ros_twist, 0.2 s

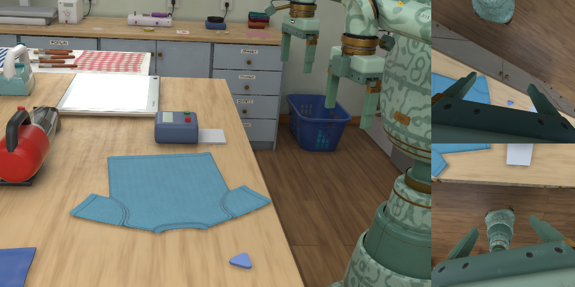R 418 -136 1123, 0 0 -100, 0 -100 0, 110. L 497 212 1114, 0 0 -100, 0 100 0, 110. Base. Camera 1099 979 1433, -36 -85 -40, -93 36 6

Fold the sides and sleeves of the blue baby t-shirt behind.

right_twist: {linear: {x: 0.000, y: 0.000, z: 0.000}, angular: {x: 0.00, y: 0.00, z: 0.00}}
right_gripper: {position: 0.110}
left_twist: {linear: {x: 0.000, y: 0.000, z: 0.000}, angular: {x: 0.00, y: 0.00, z: 0.00}}
left_gripper: {position: 0.110}
cmd_vel: {linear: {x: 0.089, y: 0.081}, angular: {z: -0.12}}
